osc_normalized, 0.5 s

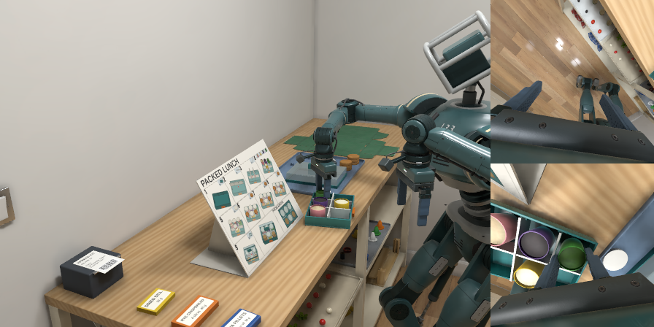R 421 -206 53, 0 0 -100, 23 -97 0, 49. L 337 327 220, 0 0 -100, 0 -100 0, 110. Base. Camera 841 1389 751, -8 -94 -34, -99 10 -3

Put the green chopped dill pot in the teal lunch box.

[0.001, 0.000, -0.006, -0.008, 0.013, 0.000, -0.16, 0.000, 0.000, 0.000, 0.000, 0.000, 0.000, -1.00, 0.000, 0.000, 0.000]
